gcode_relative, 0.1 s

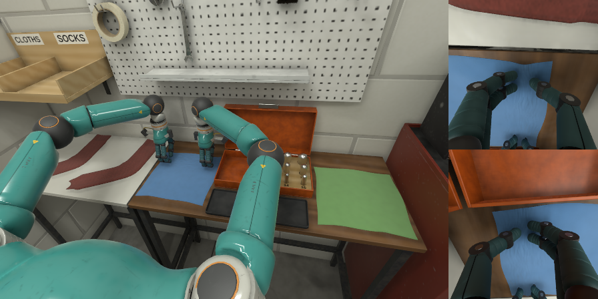R 628 -66 16, 0 1 -100, -100 7 0, 9, tips 0 -12 143, 12 15 145, -12 14 145. L 639 111 17, 1 0 -100, 100 -7 1, 18, tips 0 18 145, 12 -17 146, -12 -17 146. Base. Camera -34 -280 596, 77 18 -61, 17 -98 -7

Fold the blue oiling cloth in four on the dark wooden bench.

T1 G91 G1 X0.0 Y0.0 Z0.0 A0.0 B0.0 C0.0 S0.0
T2 G91 G1 X0.0 Y0.0 Z0.0 A0.0 B0.0 C0.0 S9.4
T2 M100 (thumb) 0.0 -6.5 -1.7
T2 M100 (index) 0.0 4.6 -1.7
T2 M100 (middle) 0.0 4.7 -0.7
